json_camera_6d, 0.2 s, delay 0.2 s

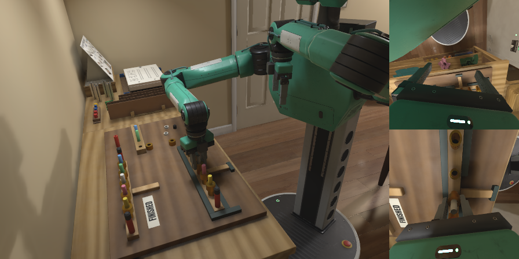R 17 125 979, 8 86 50, 87 -30 39, 30. L 295 -125 945, 8 86 50, -5 51 -86, 110. Base. Camera 678, -8 -86 -50
{"right": {"position": [0.017, 0.125, 0.979], "rotation": [-0.488, -0.400, 0.776, 0.870, -0.303, 0.390], "gripper": 0.030}, "left": {"position": [0.295, -0.125, 0.945], "rotation": [0.995, -0.044, -0.089, -0.055, 0.508, -0.860], "gripper": 0.110}, "base": [0.000, 0.000, 0.000]}

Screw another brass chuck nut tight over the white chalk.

{"right": {"position": [0.015, 0.126, 0.979], "rotation": [-0.488, -0.398, 0.776, 0.869, -0.297, 0.395], "gripper": 0.045}, "left": {"position": [0.295, -0.125, 0.944], "rotation": [0.995, -0.043, -0.089, -0.055, 0.509, -0.859], "gripper": 0.110}, "base": [0.000, 0.000, 0.000]}
